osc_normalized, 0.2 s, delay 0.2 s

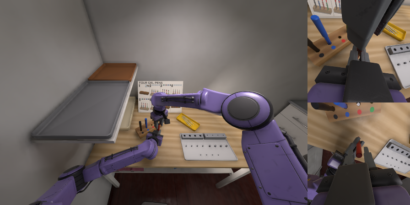R 543 3 950, 0 0 -100, 62 -78 0, 30. L 545 3 872, 84 -22 -50, -25 -97 0, 11. Base. Camera 134 6 1491, 76 5 -65, 7 -100 0

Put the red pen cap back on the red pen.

[-0.001, 0.000, 0.049, 0.000, 0.000, 0.000, 0.37, 0.000, 0.000, 0.000, 0.000, 0.000, 0.000, 1.00, 0.000, 0.000, 0.000]
